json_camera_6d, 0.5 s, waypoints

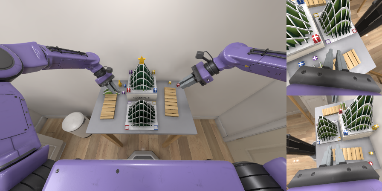R 203 -57 496, -64 44 63, 0 -82 58, 13. L -181 -28 615, 46 74 49, -56 67 -49, 13. Base. Head 0 54. Camera 1502, 0 -58 -81
{"right": {"position": [0.203, -0.057, 0.496], "rotation": [-0.765, -0.375, -0.524, 0.003, -0.815, 0.579], "gripper": 0.013}, "left": {"position": [-0.181, -0.028, 0.615], "rotation": [0.688, 0.047, -0.724, -0.558, 0.673, -0.486], "gripper": 0.013}, "base": [0.000, 0.000, 0.000], "head": [0.006, 0.951]}

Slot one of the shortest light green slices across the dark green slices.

{"right": {"position": [0.203, -0.057, 0.496], "rotation": [-0.765, -0.374, -0.523, 0.003, -0.815, 0.579], "gripper": 0.013}, "left": {"position": [-0.251, -0.065, 0.683], "rotation": [0.826, -0.353, -0.440, 0.036, 0.812, -0.582], "gripper": 0.013}, "base": [0.000, 0.000, 0.000], "head": [0.008, 0.949]}
